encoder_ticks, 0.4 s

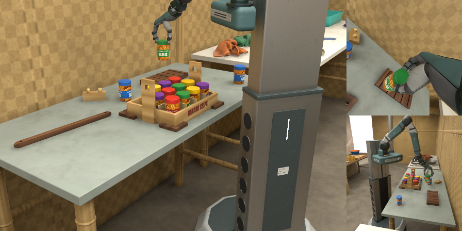R joints -37 40 126 -23 0, 436 303 225, 0 0 -100, 79 61 0, 47, tips 15 15 124, 21 77 125, 4 78 125. Torso joints 829. Base. Camera -1285 777 572, 89 -27 -37, -29 -96 -1
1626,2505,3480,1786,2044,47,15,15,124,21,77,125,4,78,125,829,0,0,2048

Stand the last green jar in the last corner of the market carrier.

1485,2488,3542,1741,2046,32,15,26,123,20,70,125,4,74,124,829,0,0,2048
